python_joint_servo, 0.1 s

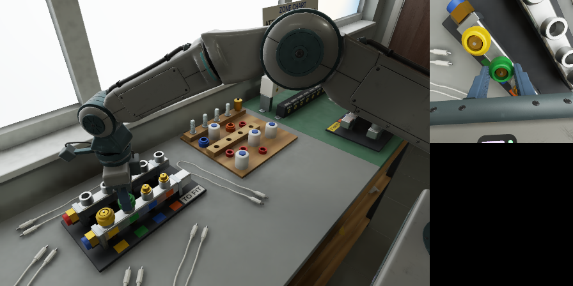R joints -24 61 11 59 -11 61 -24, 647 331 99, 1 0 -100, 86 -51 1, 37. Torso joints 556. Base. Camera 189 502 571, 58 -58 -58, -71 -70 0
arm.servo_j([-0.423, 1.064, 0.195, 1.026, -0.198, 1.064, -0.417])
arm.gripper.move(0.037)
torso.move(0.556)
base.move(0.000, 0.000, 0.000)

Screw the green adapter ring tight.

arm.servo_j([-0.470, 1.064, 0.096, 1.019, -0.097, 1.054, 0.012])
arm.gripper.move(0.029)
